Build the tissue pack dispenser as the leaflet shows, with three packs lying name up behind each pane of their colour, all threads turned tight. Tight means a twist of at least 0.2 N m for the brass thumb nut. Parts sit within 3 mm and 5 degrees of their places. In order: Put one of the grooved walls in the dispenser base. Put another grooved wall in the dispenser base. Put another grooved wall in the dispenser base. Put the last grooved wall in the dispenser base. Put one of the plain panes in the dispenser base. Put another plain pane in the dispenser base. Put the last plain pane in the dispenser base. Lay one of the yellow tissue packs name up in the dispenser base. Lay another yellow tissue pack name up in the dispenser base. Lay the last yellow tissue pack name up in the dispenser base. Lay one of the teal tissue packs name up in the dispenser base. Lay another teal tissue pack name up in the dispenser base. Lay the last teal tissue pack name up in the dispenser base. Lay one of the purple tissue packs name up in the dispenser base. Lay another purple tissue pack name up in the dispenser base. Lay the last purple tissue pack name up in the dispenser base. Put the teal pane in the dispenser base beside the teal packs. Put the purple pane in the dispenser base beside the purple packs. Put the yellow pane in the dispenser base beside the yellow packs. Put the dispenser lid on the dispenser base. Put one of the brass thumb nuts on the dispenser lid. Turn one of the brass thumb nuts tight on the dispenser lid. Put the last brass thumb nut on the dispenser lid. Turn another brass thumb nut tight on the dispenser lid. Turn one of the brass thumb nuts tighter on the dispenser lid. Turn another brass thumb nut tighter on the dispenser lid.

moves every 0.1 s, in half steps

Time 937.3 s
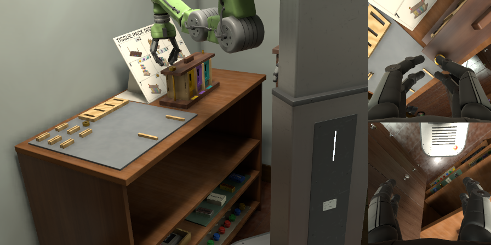C524 R594634645500600500405500468126t518426647i518574647m482574647r482426647e637594585 L474617665500600500598500519020t518518647i518482647m482482647r482518647e513571601

L426512463500440500500
L423520462500438500500
L424526464498438501500
L424530464498438501500
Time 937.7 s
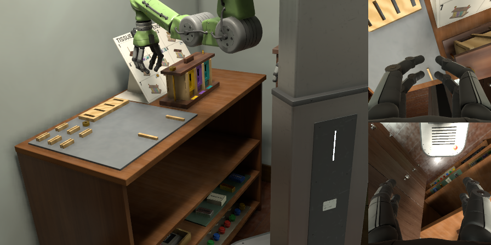C524 R594634645500600500405500468126t518426647i518574647m482574647r482426647e637594585 L458621658501600500580499560021t518518647i518482647m482482647r482518647e506575600

L427532465501438502500
L429532464501438502500
L428534462499440503500
L429536461499440503500
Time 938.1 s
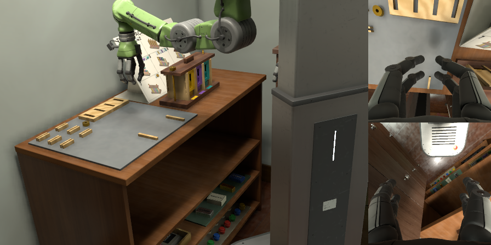C524 R594634645500600500405500468126t518426647i518574647m482574647r482426647e637594585 L441629650501600500541500591021t518518647i518482647m482482647r482518647e499579600

L430538463501440502500
L429538464501438502500
L431540465501438502500
L431542465501440502500
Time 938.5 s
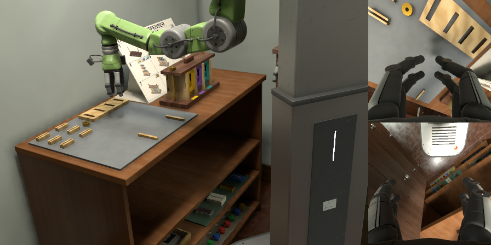C524 R594634645500600500405500468126t518426647i518574647m482574647r482426647e637594585 L427637643501600500503500600021t518518647i518482647m482482647r482518647e491583600

L431544465500440500500
L431542465498440501500
L431542465499440503500
L431542465502440504500
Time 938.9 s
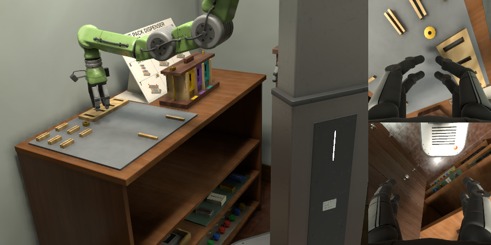C524 R594634645500600500405500468126t518426647i518574647m482574647r482426647e637594585 L411648635501600500455501589021t518518647i518482647m482482647r482518647e480584600

L434540466501444502500
L440536469501448502500
L455526478499462503500
L471518487499476503500
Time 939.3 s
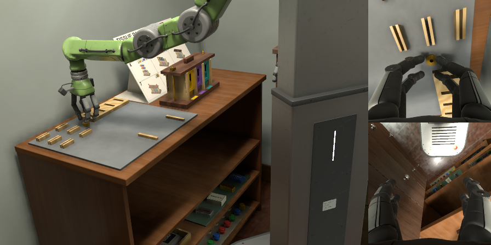C524 R594634645500600500405500468126t518426647i518574647m482574647r482426647e637594585 L399655629501600500428501570021t518518647i518482647m482482647r482518647e470581600

L487506493499488503500
L499500498501496502500
hold
hold
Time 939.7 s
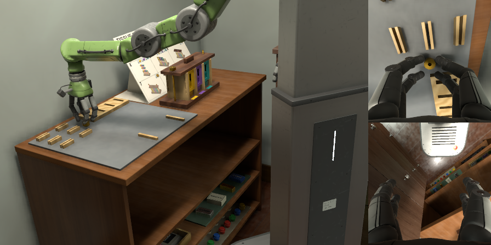C524 R594634645500600500405500468126t518426647i518574647m482574647r482426647e637594585 L398656629500600500426500567021t518518647i518482647m482482647r482518647e468580600

hold
hold
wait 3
L504506500e498486501
L504514500
